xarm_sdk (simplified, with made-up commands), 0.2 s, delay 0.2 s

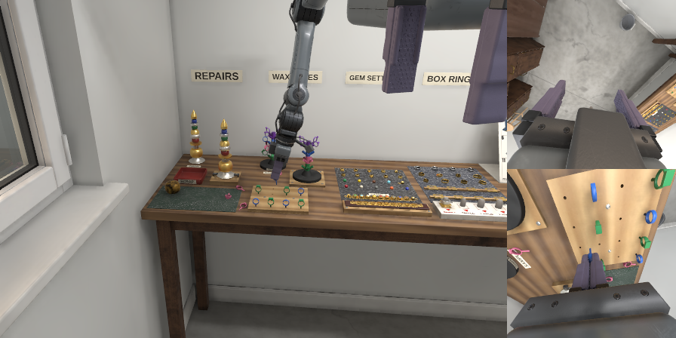R 128 -479 66, 23 -7 -97, 34 94 1, 6. L 292 448 562, 0 0 -100, 0 -100 0, 94. Base. Camera 514 715 628, -23 -89 -39, -97 25 -1
right.set_servo_cartesian([127.8, -478.9, 66.2, 179.4, 13.7, 160.2])
right.set_gripper_position(53)
left.set_servo_cartesian([291.6, 448.0, 561.7, 180.0, 0.1, -0.1])
left.set_gripper_position(850)
base.move(0.0, 0.0, 0.0)

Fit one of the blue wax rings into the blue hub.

right.set_servo_cartesian([76.1, -548.5, 114.3, 177.8, -10.1, 163.3])
right.set_gripper_position(61)
left.set_servo_cartesian([291.7, 447.9, 561.6, 180.0, 0.0, -0.1])
